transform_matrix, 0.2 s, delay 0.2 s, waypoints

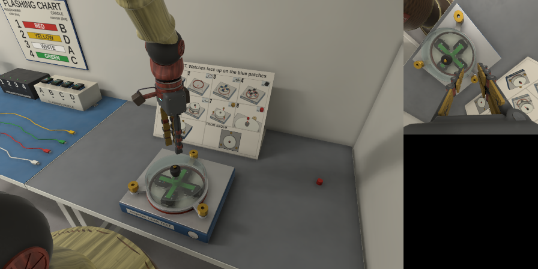R 473 140 937, -1 1 -100, 49 87 0, 37. Base. Camera 66 -241 1393, 65 45 -61, 56 -83 -3
matrix: -0.873 0.487 -0.006 0.473 0.487 0.873 0.008 0.140 0.009 0.004 -1.000 0.937; gripper: 0.037
base: 0.000 0.000 0.000

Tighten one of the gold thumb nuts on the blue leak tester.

matrix: -0.978 -0.207 -0.002 0.525 -0.207 0.978 0.001 0.122 0.002 0.001 -1.000 0.914
